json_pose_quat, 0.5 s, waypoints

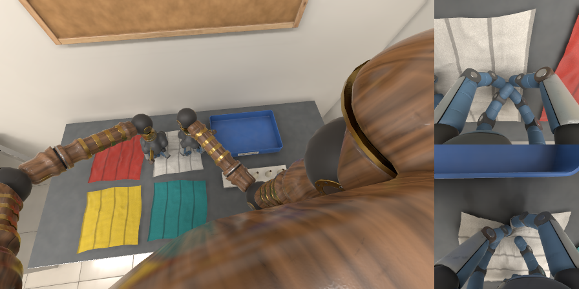R 527 -120 838, 1 0 -100, -40 92 -1, 17, tips 0 1 177, 27 0 176, 0 38 176, -31 0 176. L 582 50 837, 0 0 -100, -40 92 0, 0, tips 0 20 172, 17 0 169, 0 5 166, -17 0 169. Base. Head -28 64. Camera 91 -28 1761, 38 -20 -90, -46 -89 0
{"right": {"position": [0.527, -0.120, 0.838], "rotation": [0.003, -0.202, 0.979, -0.003], "gripper": 0.017, "thumb": [0.000, 0.001, 0.177], "index": [0.027, 0.000, 0.176], "middle": [0.000, 0.038, 0.176], "ring": [-0.031, 0.000, 0.176]}, "left": {"position": [0.582, 0.050, 0.837], "rotation": [0.000, -0.203, 0.979, -0.002], "gripper": 0.000, "thumb": [0.000, 0.020, 0.172], "index": [0.017, 0.000, 0.169], "middle": [0.000, 0.005, 0.166], "ring": [-0.017, 0.000, 0.169]}, "base": [0.000, 0.000, 0.000], "head": [-0.480, 1.119]}

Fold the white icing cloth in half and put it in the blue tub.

{"right": {"position": [0.528, -0.121, 0.840], "rotation": [0.003, -0.201, 0.980, -0.003], "gripper": 0.000, "thumb": [0.000, 0.018, 0.168], "index": [0.003, 0.000, 0.164], "middle": [0.000, 0.012, 0.166], "ring": [-0.007, 0.000, 0.165]}, "left": {"gripper": 0.010, "thumb": [0.000, 0.023, 0.179], "index": [0.026, 0.000, 0.179], "middle": [0.000, -0.005, 0.180], "ring": [-0.026, 0.000, 0.179]}}
